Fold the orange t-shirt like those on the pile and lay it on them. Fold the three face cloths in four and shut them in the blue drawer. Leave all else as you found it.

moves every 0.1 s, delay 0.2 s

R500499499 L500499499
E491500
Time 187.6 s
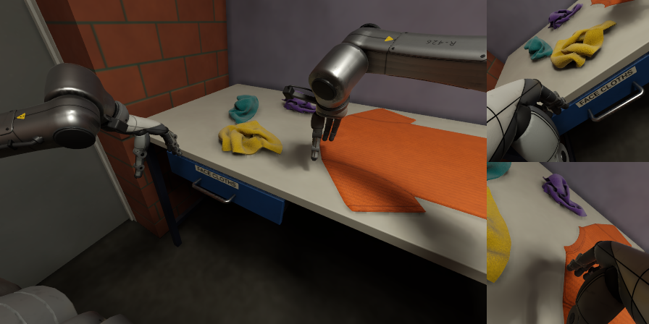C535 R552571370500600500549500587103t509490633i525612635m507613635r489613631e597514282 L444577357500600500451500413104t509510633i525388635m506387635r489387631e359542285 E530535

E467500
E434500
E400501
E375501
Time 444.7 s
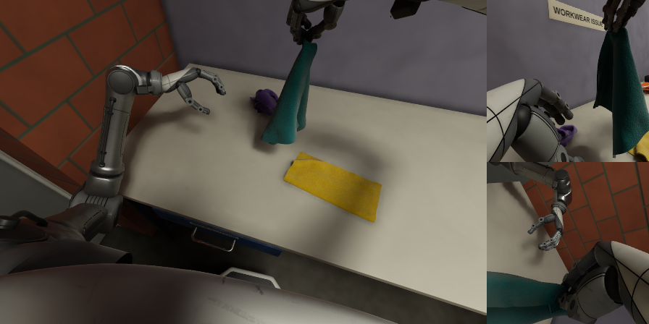C555 R535549364512587548403500525000t519549631i524565636m506562635r488556632e626530293 L479597372571568483442543431056t513484634i525413635m507412636r488411631e408623294 E512555

Rt502523488 L518501507488496492500t500501500
Rt502523488 L519501507488496492500m500501500r500502500
Rt502523488 L519501507487497493500t500495500i500503500m500501500
Rt502523488 L518501507487497493500t500499500i500501500
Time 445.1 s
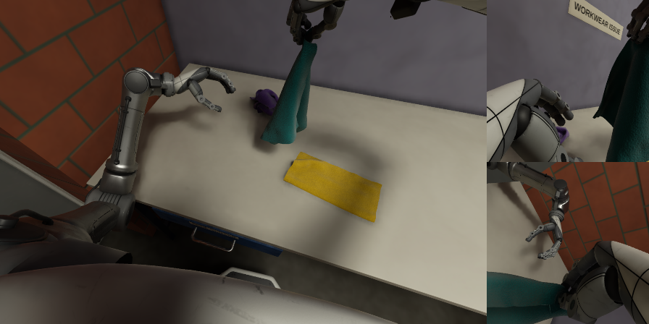C555 R535549364512587548403500525000t519549631i524565636m506562635r488556632e626530293 L489598376580553473451533419055t513485634i525413635m507413636r489413631e415625296 E512555

Rt502523488 L518501507488497492500t500498500i500502500m500502500r500501500
Rt502523488 L519501507487497492500t500493499i500504499m500504499r500502500
Rt502523488 L519501507487497492500t500499500i500502500m500502500
Rt502523488 L519501507487496493500t500496500i500503500m500502500r500502500
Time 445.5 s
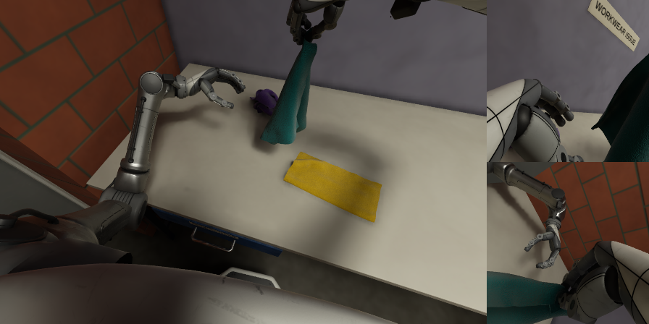C555 R535549364512587548403500525000t519549631i524565636m506562635r488556632e626530293 L496598379586540468457523413049t513481634i525416635m507415635r489414631e422626297 E512555

Rt502523488 L519501506487497493500t500502501i500500501
Rt502523488 L519501506487497492500r500502500
Rt502523488 L518501507488496492500t500501500m500501500e523504500
Rt502523488 L517501505489497493500i500501500m500501500r500502500e520503500
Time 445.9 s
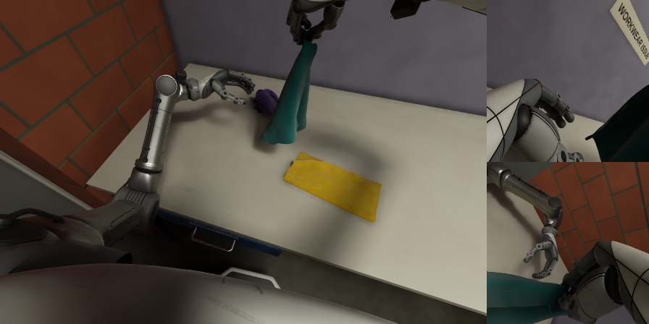C555 R535549364512587548403500525000t519549631i524565636m506562635r488556632e626530293 L504598382591523465462510408046t514480634i525418636m507417635r489416631e430628298 E512555

Rt502523488 L514500504491498495500m500501500e511501501
Rt502523488 L509500502494498496500e503499502
Rt502523488 L503500500497499498500e500500501
Rt502523488
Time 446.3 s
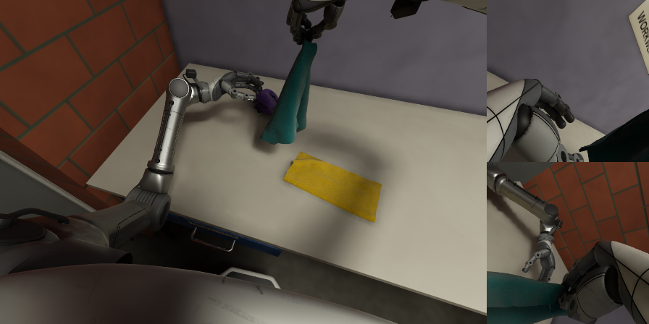C555 R535549364512587548403500525000t519549631i524565636m506562635r488556632e626530293 L511598384594510466466499406045t514480634i525419636m507418635r489418631e435629298 E512555

Rt502523488
Rt502523488 L500499499
Rt502523488
Rt502523488
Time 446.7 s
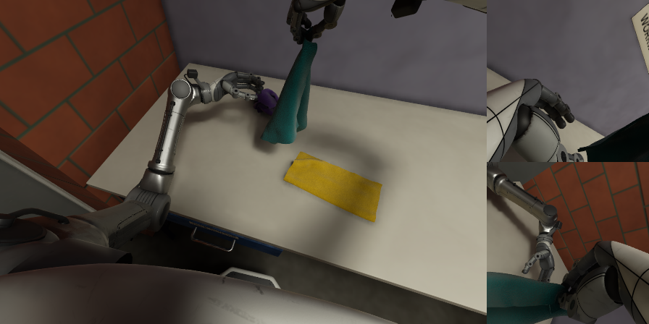C555 R535549364512587548403500525000t519549631i524565636m506562635r488556632e626530293 L511598384594510466466499406045t514480634i525419636m507418635r489418631e435629298 E512555

Rt502523488
Rt502523488 L501499498500499500500
Rt502523488 L503500497500497500500e499501497
Rt502523488 L506500495500495499500t500501500i500499500m500499500r500499500e497503494
Rt502523488 L510500493500493499500e497506490
